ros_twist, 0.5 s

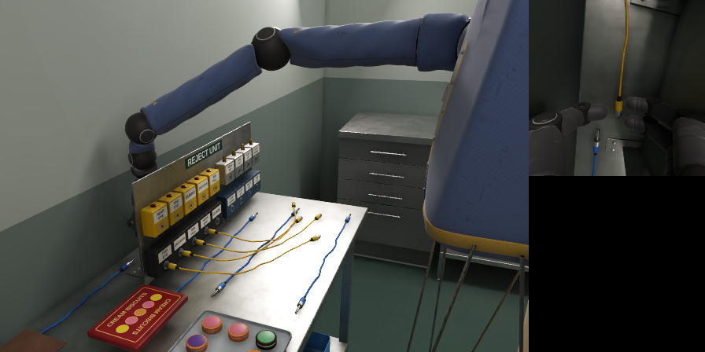R 940 -40 44, -6 2 -100, -99 -11 6, 25, tips 0 -24 159, 15 23 160, -15 23 160. Base. Camera 150 938 689, 37 -86 -35, -92 -39 -2

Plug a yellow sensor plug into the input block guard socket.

twist: {linear: {x: -0.008, y: -0.013, z: -0.070}, angular: {x: 0.00, y: 0.03, z: 0.00}}
gripper: {position: 0.025}
thumb: {thumb_x: 0.000, thumb_y: 0.000, thumb_z: 0.000}
index: {index_x: 0.000, index_y: 0.000, index_z: 0.000}
middle: {middle_x: 0.000, middle_y: 0.000, middle_z: 0.000}
cmd_vel: {linear: {x: 0.000, y: 0.000}, angular: {z: 0.000}}
